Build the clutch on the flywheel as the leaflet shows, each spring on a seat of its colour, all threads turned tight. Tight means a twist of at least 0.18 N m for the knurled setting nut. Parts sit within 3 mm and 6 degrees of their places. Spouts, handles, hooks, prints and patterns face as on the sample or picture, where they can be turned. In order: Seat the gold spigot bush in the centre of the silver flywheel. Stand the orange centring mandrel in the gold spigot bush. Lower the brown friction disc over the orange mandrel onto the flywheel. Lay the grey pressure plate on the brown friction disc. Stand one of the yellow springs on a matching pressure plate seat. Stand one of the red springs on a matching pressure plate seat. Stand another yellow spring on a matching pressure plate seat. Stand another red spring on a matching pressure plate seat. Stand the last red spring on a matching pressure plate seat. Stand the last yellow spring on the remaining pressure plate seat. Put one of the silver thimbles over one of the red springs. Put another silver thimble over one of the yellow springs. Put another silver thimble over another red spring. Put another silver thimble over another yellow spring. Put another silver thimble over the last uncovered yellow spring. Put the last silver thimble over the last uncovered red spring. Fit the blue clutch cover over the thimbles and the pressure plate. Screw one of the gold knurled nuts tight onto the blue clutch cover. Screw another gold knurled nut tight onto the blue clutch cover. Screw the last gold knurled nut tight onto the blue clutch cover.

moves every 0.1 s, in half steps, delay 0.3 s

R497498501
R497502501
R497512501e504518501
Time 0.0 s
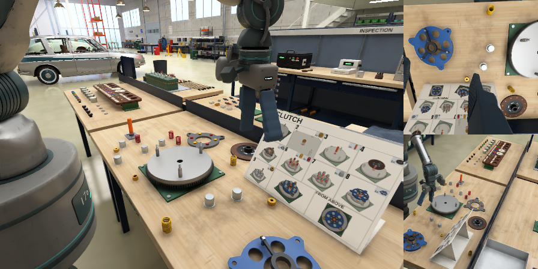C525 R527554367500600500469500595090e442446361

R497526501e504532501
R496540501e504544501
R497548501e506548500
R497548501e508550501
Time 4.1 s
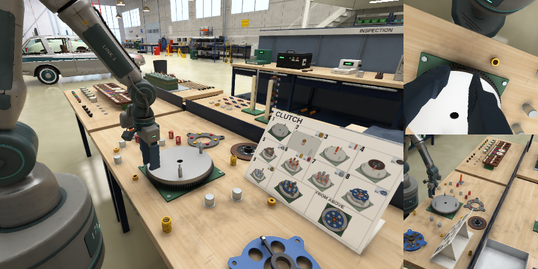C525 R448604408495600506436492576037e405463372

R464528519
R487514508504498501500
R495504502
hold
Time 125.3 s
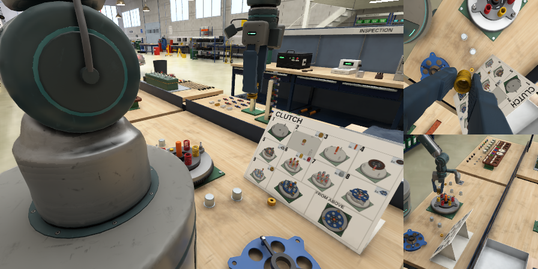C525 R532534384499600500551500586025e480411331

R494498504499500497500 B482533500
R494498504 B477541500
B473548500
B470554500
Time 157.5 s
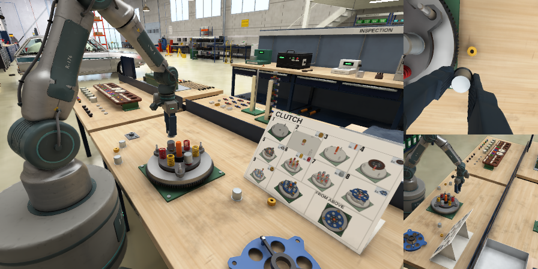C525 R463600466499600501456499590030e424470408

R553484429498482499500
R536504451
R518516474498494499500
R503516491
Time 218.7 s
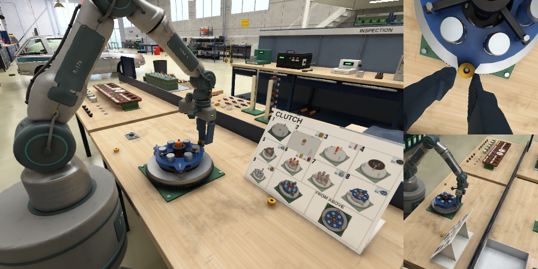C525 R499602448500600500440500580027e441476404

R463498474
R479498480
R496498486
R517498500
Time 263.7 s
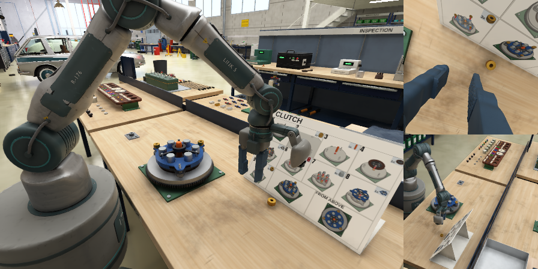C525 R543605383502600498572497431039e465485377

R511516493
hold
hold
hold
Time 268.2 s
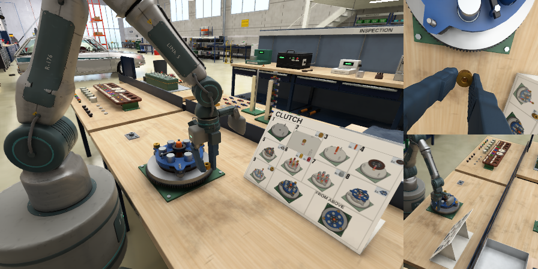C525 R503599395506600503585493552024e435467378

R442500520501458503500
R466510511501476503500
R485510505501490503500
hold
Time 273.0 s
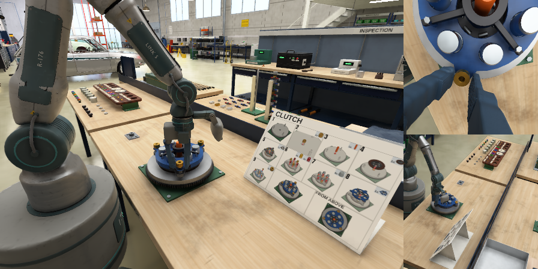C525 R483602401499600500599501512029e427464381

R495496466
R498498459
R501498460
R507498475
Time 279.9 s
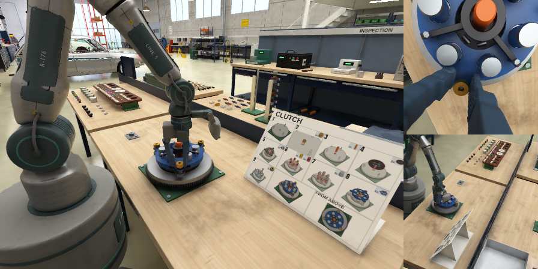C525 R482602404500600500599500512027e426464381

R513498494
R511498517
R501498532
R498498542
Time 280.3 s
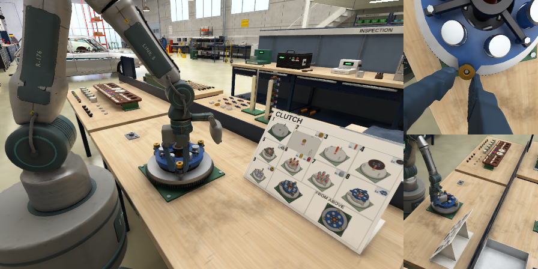C525 R483602396500600501599500511027e426464379

R498498542
R493498527
R488496509
R490496486
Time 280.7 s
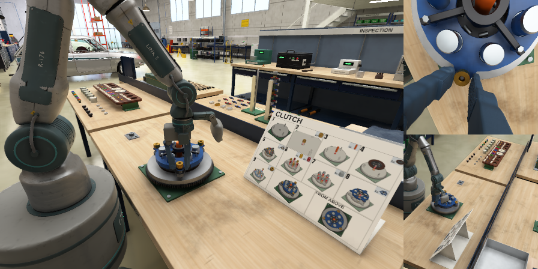C525 R483602400499600500599501512029e428464381

R494498468
R498498457
R500498458
R507498473
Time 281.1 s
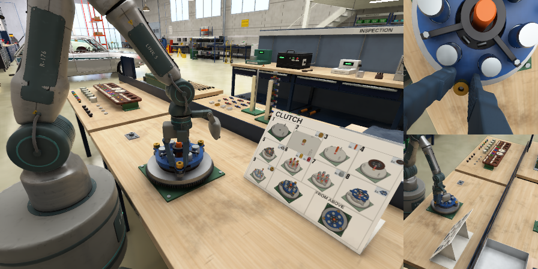C525 R482602404500600500599500512027e426464381

R513498494
R511498517
R501498532
R500498542
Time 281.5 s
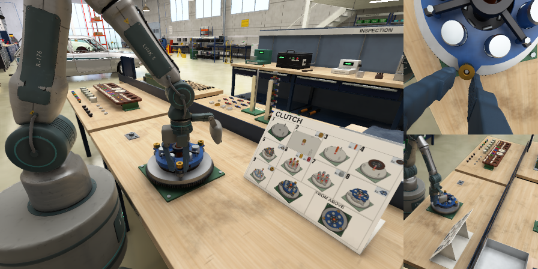C525 R483602396500600501599500511027e426464379

R498498542
R493498527
R488496511
R491496490
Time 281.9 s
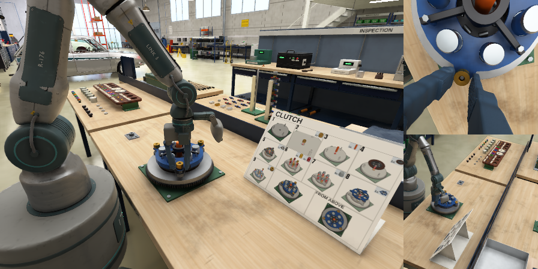C525 R483603401499600500599501512029e428465381

R495498477
R499498478
R500498489500500500473
hold
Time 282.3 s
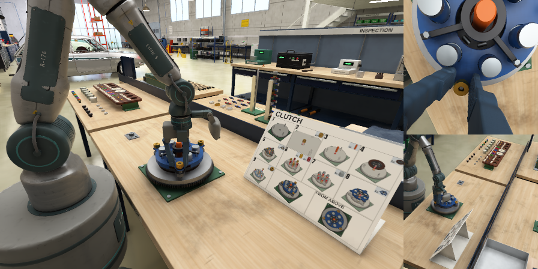C525 R482603404500600500599500512027e426464381

R500498500
hold
R501498498500504500500
R501498496500526500500
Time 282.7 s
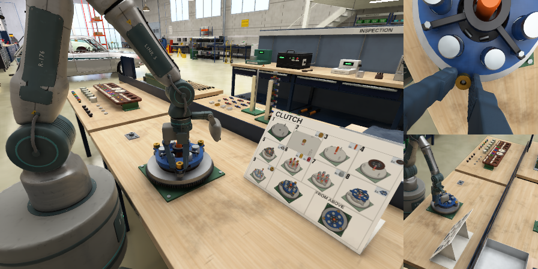C525 R482603401500600500599500511024e426464380

R500498494500552500500
R499498491500578500500
R498498489500594500500
R496498488500602500500
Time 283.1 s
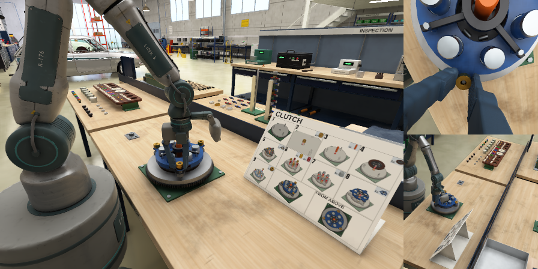C525 R482603401500600500600500505024e426464380

R493498489499602502500
R492498493499590502500
R493498495500570500500
R497498497500540500500
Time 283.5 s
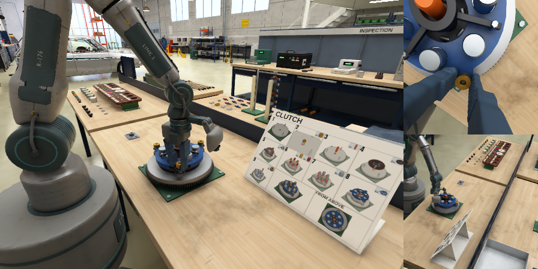C525 R482603399501600501585500447025e426464379

R497498497500518500500
hold
hold
R498498499500502500510
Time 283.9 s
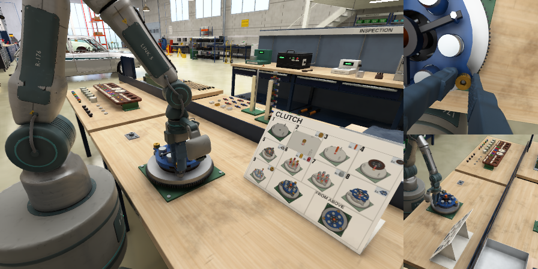C525 R481603398500600500550500413024e425463379

R498498499500502500506
hold
hold
hold
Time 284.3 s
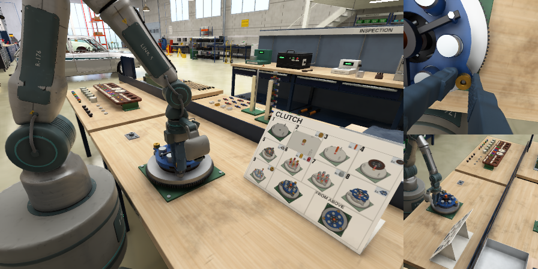C525 R480603398500600500549500413026e425463379

hold
R501496498
R501492496
R499484497
R498472499
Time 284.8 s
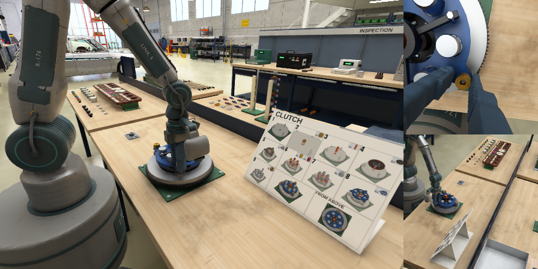C525 R480603398500600500548500412030e425463379

R494448498
R491428495
R488412492
R486408491499500502530
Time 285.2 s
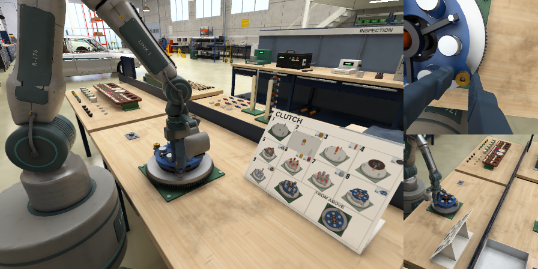C525 R481599398500600500548500412030e422463378

R486412491
R486420493
R489440494500500500500
R491462495
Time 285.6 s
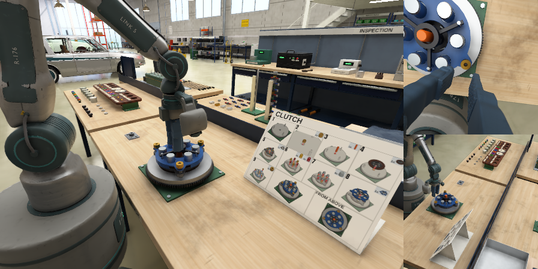C525 R478581396500600500548500412031e408460373

R495484496
hold
hold
hold
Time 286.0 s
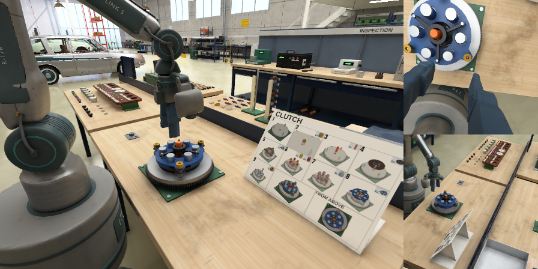C525 R477571395501600500548500412060e398459370

hold
hold
hold
hold
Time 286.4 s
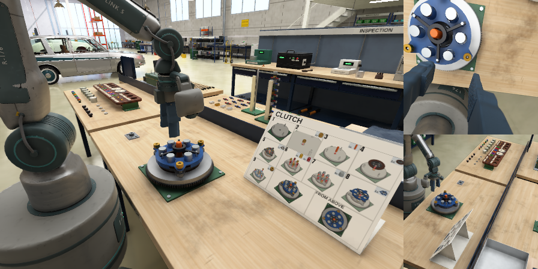C525 R477570395500600500548500412060e398459370

hold
hold
hold
hold
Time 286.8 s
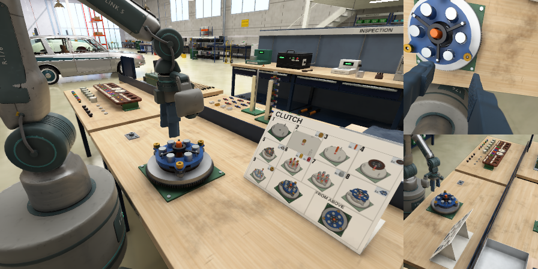C525 R477570395500600500548500412060e398459370

hold
hold
hold
hold
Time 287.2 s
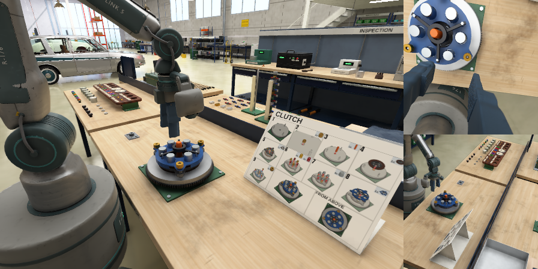C525 R477570395500600500548500412060e398459370

done
